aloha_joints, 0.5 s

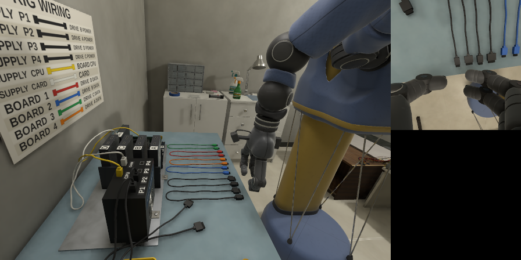R joints 122 15 119 127 41 5 -36, 373 -681 885, -2 -2 -100, -98 17 2, 28, tips 0 -26 158, 15 25 160, -15 25 160. Torso joints 684. Base. Camera 787 -902 1231, -91 9 -41, 7 100 7
[2.127, 0.270, 2.078, 2.208, 0.712, 0.082, -0.631, 0.19, 0.000, -0.026, 0.158, 0.015, 0.025, 0.160, -0.015, 0.025, 0.160, 0.684, 0.000, 0.000, 0.000]

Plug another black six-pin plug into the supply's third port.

[2.055, 0.273, 2.140, 2.272, 0.717, -0.084, -0.868, 0.18, 0.000, -0.026, 0.158, 0.015, 0.025, 0.161, -0.015, 0.025, 0.160, 0.684, 0.000, 0.000, 0.000]
